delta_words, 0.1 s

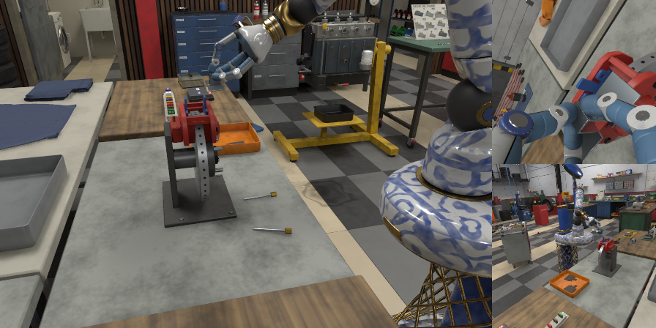R -75 192 850, -83 53 -19, 51 85 13, 9, tips 0 -5 145, 15 8 146, -14 7 146. Base. Camera 1318, 0 46 89, 100 1 0

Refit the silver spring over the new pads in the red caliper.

R left 35 up 1 near 11 tipnear 1 tipleft 1 close 9t500503498i489495494m511496494 B500500500
